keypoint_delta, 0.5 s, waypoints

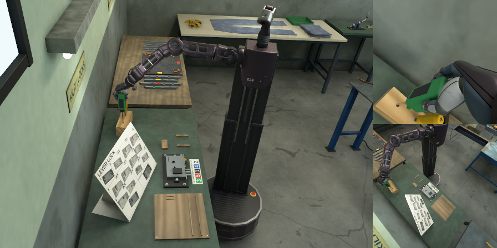R -316 1028 1672, -2 99 11, -100 -2 1, 36, tips 13 14 105, 18 62 106, 4 63 106, -11 63 101, -23 58 92. Base. Camera 1270, 4 58 81, 100 -7 0

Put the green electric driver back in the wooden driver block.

R500508501485500500515500499t500533489i499481495m499490497r500494498l500500500 B500500500
